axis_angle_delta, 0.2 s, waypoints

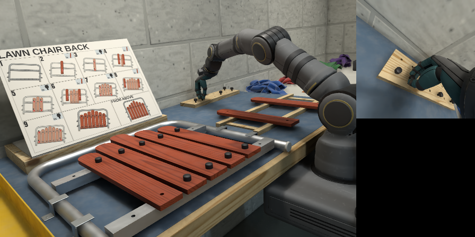R 676 -156 33, 4 0 -100, 97 -25 4, 8, tips 13 29 104, 20 50 105, 6 50 105. Base. Camera -164 724 289, 73 -63 -27, -67 -73 -10

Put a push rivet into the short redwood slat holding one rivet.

position: 0.0 -0.1 1.7; gripper: 0.0; thumb: 0.1 0.8 -0.2; index: -0.1 -0.5 -0.1; middle: 0.0 -0.4 -0.2
base: 0.0 0.0 0.0
